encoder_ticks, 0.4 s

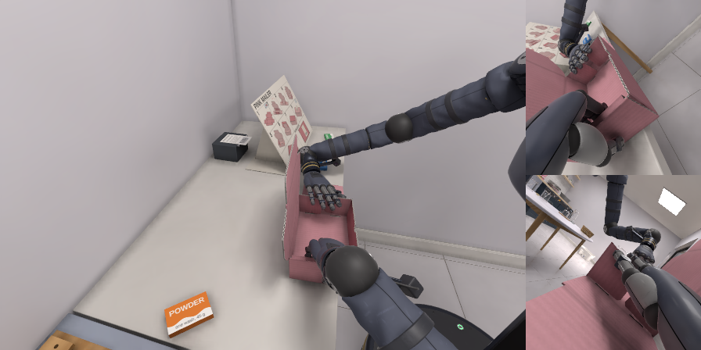R joints 42 30 -52 49 127 -94 -114, 476 -150 -5, -19 60 -78, -32 71 63, 30, tips 55 104 74, 26 146 94, 4 153 102, -18 145 97, -40 121 87. L joints 23 35 -36 109 66 -69 -49, 455 100 32, 18 -6 -98, -7 100 -7, 4, tips 16 -40 123, 21 -59 125, 4 -59 125, -13 -61 121, -28 -61 109. Torso joints 684. Base. Camera 474 461 543, 25 -79 -56, -96 -28 -4
2528,2388,1457,2602,3491,974,745,30,55,104,74,26,146,94,4,153,102,-18,145,97,-40,121,87,2304,2448,1644,3289,2794,1265,1486,4,16,-40,123,21,-59,125,4,-59,125,-13,-61,121,-28,-61,109,684,0,0,2048

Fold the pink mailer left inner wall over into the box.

2528,2373,1449,2587,3479,982,756,29,55,104,75,28,142,99,4,153,102,-18,145,97,-42,117,91,2298,2443,1639,3272,2790,1278,1472,0,16,-48,120,21,-55,123,4,-55,123,-13,-60,121,-27,-60,109,683,0,0,2048
